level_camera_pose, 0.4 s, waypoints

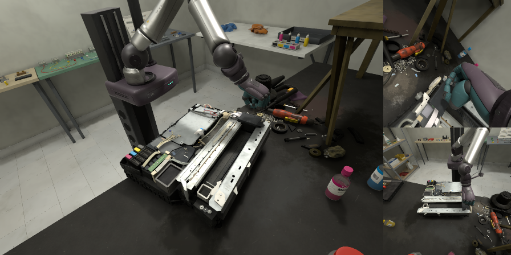R 198 433 607, 1 100 -2, 92 -2 -38, 0, tips 18 39 106, 19 52 107, 7 44 69, -10 41 62, -21 40 56. Base. Camera 583, -7 63 78, 99 11 0
R550608402501600498592498462000t500500500i500500500m500500500r500500500l500500500 B500500500

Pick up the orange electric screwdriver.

R552602403499600496597500475000t501501500i501500500m500500501l500500501
